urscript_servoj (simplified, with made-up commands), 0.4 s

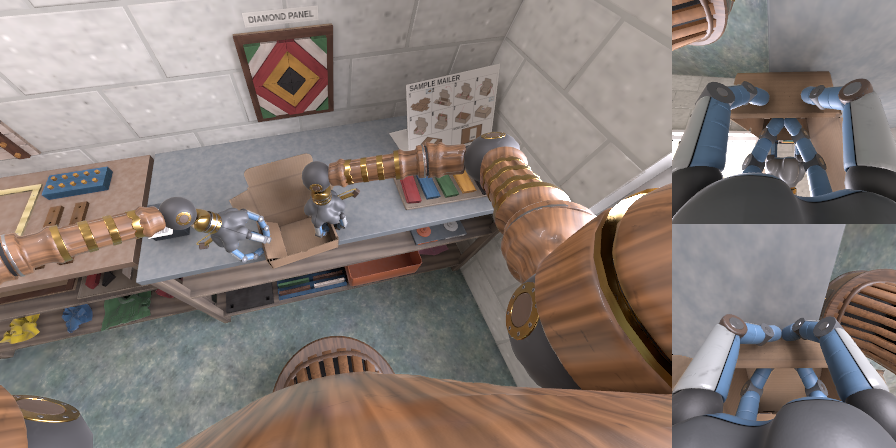R joints 35 67 -112 102 60 -81 -67, 580 -99 850, 1 -10 -99, -79 61 -7, 12, tips 0 -19 172, 14 -5 171, -3 13 170, -13 3 169. L joints 59 77 -123 112 84 -35 -81, 553 126 900, 6 -56 -83, 64 65 -40, 40, tips 0 46 177, 42 0 177, -1 -14 176, -14 -1 176. Torso joints 465. Base. Camera 102 -13 1693, 49 -11 -86, -22 -97 0
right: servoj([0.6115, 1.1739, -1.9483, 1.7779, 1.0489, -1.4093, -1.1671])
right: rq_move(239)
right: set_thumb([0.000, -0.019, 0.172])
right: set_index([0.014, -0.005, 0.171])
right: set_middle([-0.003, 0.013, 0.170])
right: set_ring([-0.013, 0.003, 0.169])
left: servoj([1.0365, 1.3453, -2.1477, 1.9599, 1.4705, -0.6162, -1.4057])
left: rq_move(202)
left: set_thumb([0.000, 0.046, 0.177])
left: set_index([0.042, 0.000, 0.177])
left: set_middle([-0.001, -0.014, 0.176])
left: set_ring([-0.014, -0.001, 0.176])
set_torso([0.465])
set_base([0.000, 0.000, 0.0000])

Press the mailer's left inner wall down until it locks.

right: servoj([0.6075, 1.1732, -1.9511, 1.7750, 1.0445, -1.4111, -1.1632])
right: rq_move(255)
right: set_thumb([0.001, -0.008, 0.165])
right: set_index([0.004, 0.009, 0.166])
right: set_middle([-0.002, -0.012, 0.150])
right: set_ring([0.008, -0.003, 0.152])
left: servoj([0.7636, 1.4576, -2.1522, 1.9779, 1.2391, -0.8831, -0.9360])
left: rq_move(229)
left: set_thumb([0.000, 0.041, 0.176])
left: set_index([0.035, 0.000, 0.175])
left: set_middle([0.000, -0.004, 0.172])
left: set_ring([-0.004, 0.000, 0.172])
set_base([0.000, 0.000, 0.0001])
